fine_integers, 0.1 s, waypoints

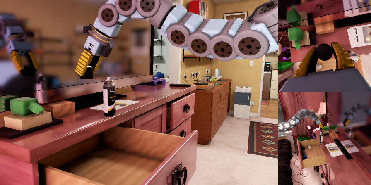R 844 95 1209, 52 4 -85, 9 -100 1, 42. Base. Camera 279 723 1262, 47 -87 -15, -88 -48 0
84367,9539,120910,-30001,-1397,-8544,4241,0,0,0

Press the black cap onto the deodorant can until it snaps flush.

82489,4275,122690,-30045,-1009,-8368,3293,-11,-2,2
